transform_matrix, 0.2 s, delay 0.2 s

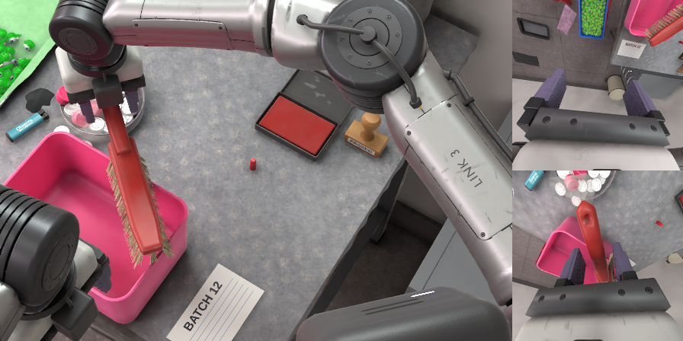R 678 -337 935, 0 0 -100, -64 -77 0, 46. L 484 -37 1120, 0 0 -100, 0 -100 0, 94. Camera 220 87 1857, 23 -42 -88, -85 -53 3
right matrix: 0.766 -0.643 -0.002 0.678 -0.643 -0.766 -0.002 -0.337 -0.001 0.003 -1.000 0.935; gripper: 0.046
left matrix: 1.000 0.000 0.000 0.484 0.000 -1.000 0.000 -0.037 0.000 0.000 -1.000 1.120; gripper: 0.094

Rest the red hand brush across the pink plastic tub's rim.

right matrix: 0.766 -0.643 -0.004 0.678 -0.643 -0.766 -0.002 -0.337 -0.001 0.004 -1.000 0.993
left matrix: 1.000 0.000 0.000 0.484 0.000 -1.000 0.000 -0.038 0.000 0.000 -1.000 1.120
